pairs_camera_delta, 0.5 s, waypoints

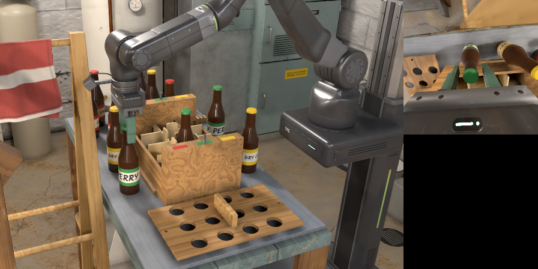R -188 -2 1259, -3 90 44, -42 -41 81, 48. Base. Camera 741, 3 -90 -44

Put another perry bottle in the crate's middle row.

position x=+0 y=+0 z=+0 rotation rx=-0.1 ry=+0.1 rz=-0.3 grip=-40 | base forward=+0 left=+0 turn_left=+0.0
